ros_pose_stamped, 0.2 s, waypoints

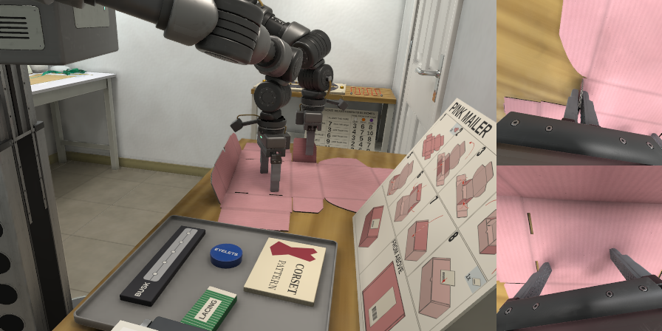R 525 6 15, 0 0 -100, -13 99 0, 110. L 653 156 40, 0 0 -100, -14 -99 0, 6. Base. Camera 431 -897 383, 4 94 -35, 100 -3 3
right_pose: {position: {x: 0.5248, y: 0.0059, z: 0.0148}, orientation: {x: -0.067, y: 0.998, z: 0.000, w: 0.001}}
right_gripper: {position: 0.1098}
left_pose: {position: {x: 0.6528, y: 0.1558, z: 0.0396}, orientation: {x: 0.998, y: -0.069, z: 0.002, w: 0.000}}
left_gripper: {position: 0.0064}
base: {forward: 0.0000, left: 0.0000, turn_left: 0.000}

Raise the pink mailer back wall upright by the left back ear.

right_pose: {position: {x: 0.5239, y: 0.0053, z: 0.0026}, orientation: {x: -0.073, y: 0.997, z: -0.001, w: -0.002}}
right_gripper: {position: 0.1100}
left_pose: {position: {x: 0.6539, y: 0.1555, z: 0.0373}, orientation: {x: 0.998, y: -0.069, z: 0.001, w: 0.000}}
left_gripper: {position: 0.0048}
